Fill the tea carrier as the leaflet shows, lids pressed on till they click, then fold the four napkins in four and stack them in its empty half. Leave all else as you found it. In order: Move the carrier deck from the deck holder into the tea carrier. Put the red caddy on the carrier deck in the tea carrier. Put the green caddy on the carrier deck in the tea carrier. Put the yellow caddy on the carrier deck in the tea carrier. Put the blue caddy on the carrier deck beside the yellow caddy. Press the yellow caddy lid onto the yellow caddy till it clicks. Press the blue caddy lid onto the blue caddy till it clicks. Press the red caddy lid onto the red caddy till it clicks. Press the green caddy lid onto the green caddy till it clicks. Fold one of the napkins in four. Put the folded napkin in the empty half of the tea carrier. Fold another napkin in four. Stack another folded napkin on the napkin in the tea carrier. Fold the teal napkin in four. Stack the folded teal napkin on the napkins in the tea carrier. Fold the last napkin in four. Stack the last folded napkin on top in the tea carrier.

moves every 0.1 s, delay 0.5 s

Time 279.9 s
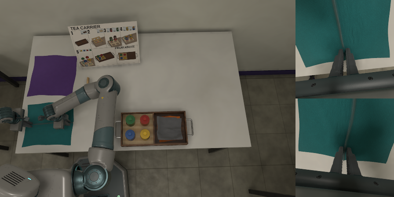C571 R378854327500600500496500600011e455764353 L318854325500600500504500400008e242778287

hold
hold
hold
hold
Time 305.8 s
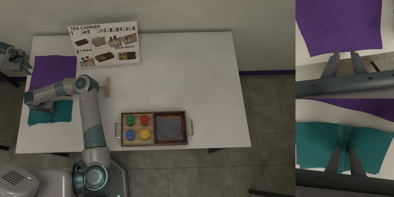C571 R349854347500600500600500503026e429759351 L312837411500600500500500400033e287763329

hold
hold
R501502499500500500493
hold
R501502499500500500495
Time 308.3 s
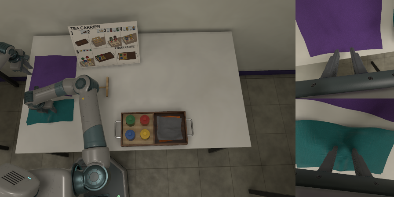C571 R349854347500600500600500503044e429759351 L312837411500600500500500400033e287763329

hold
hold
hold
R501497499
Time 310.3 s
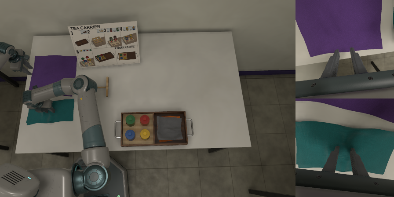C571 R347854347500600500600500503033e427758351 L312837411500600500500500400033e287763329

hold
R501502499500500500493
hold
R502502499500500500493
hold
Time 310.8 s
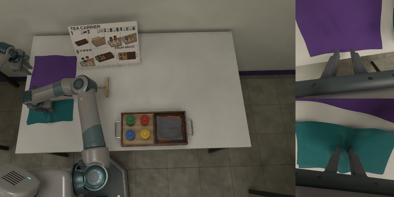C571 R347854347500600500600500503026e427759351 L312837411500600500500500400033e287763329

R502502499500500500495
hold
R502502499500500500495
R502502499500500500495
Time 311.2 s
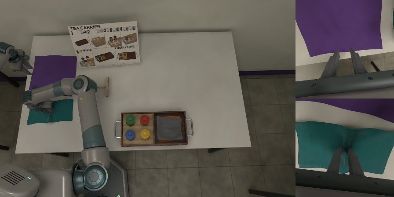C571 R347854347500600500600500503020e427759351 L312837411500600500500500400033e287763329

hold
hold
hold
hold
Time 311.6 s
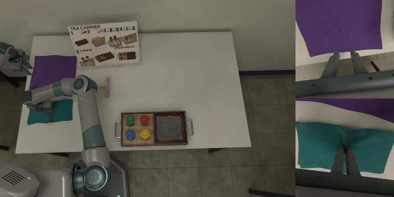C571 R347854348500600500600500503009e427759351 L312837411500600500500500400033e287763329

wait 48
R502497499
R502492499
R501487499
R501484499
hold
R501493499
hold
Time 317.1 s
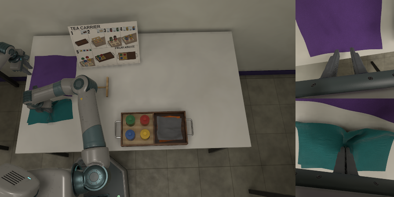C571 R347854347500600500600500503002e427759351 L312837411500600500500500400033e287763329

hold
hold
R501493499
R501488499
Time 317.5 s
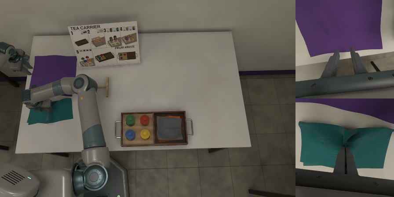C571 R347850347500600500600500503002e428756351 L312837411500600500500500400033e287763329

R501484499
R501484499
hold
R501493499
hold
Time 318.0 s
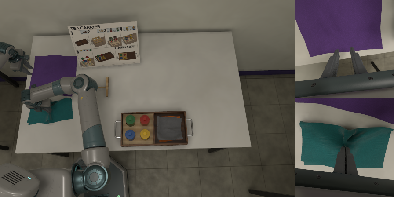C571 R347849347500600500600500503002e428756351 L312837411500600500500500400033e287763329

hold
hold
R501506499
R501513499
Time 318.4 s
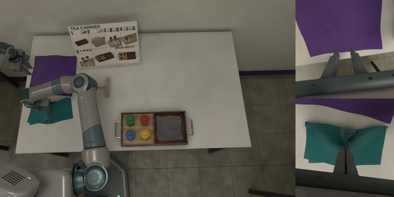C571 R347845347500600500600500503002e428753351 L312837411500600500500500400033e287763329

R501519499
R501520499
R501518499e497510500
R501515499e497508499
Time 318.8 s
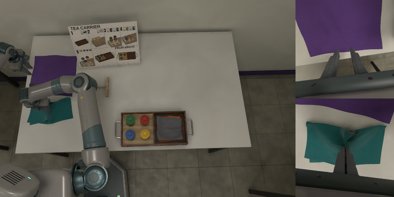C571 R347844347500600500600500503002e428753351 L312837411500600500500500400033e287763329

R501511500
R501507500500500500510
hold
R501502499
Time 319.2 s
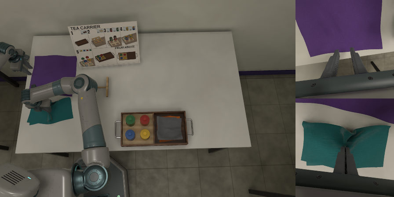C571 R347850347500600500600500503002e428756351 L312837411500600500500500400033e287763329

hold
R501501499500500500510
hold
hold
